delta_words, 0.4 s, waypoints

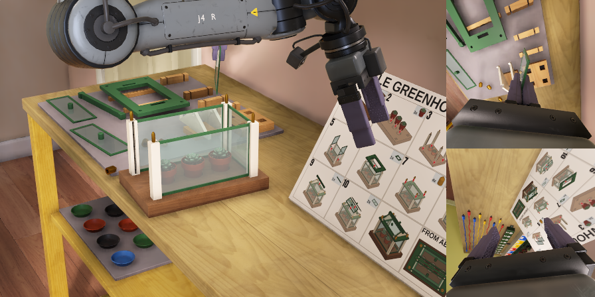R 228 427 1012, 35 92 -15, 39 0 92, 94. L -11 510 1650, -8 100 2, 100 8 5, 7. Base. Camera 688, 0 42 91, 100 0 0

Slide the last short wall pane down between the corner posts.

R right 0 L left 22 up 21 near 72 tipaway 1 cw 30 tipleft 3 close 7
